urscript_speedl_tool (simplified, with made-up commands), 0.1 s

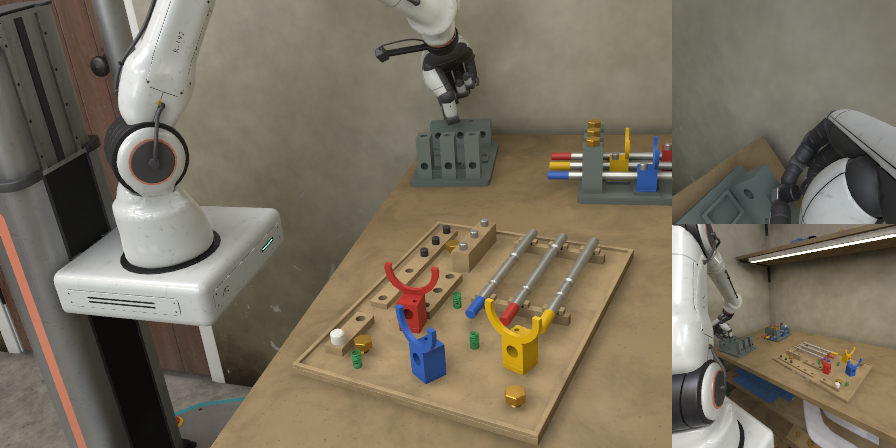R 181 474 1444, 20 98 -2, 4 1 100, 8, tips 25 45 155, 25 87 157, 9 62 105, -14 57 94, -31 56 84. Base. Camera 541, -6 42 90, 99 13 0

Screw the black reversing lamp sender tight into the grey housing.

speedl(in_tool([-0.004, -0.001, 0.004, 0.06, 0.00, 0.23]), a=5)
rq_move(238)
set_thumb([0.000, 0.000, 0.000])
set_index([0.002, -0.010, 0.000])
set_middle([0.000, 0.000, 0.000])
set_ring([0.000, 0.000, 0.000])
set_little([0.000, 0.000, 0.000])
set_base([0.000, 0.000, 0.00])
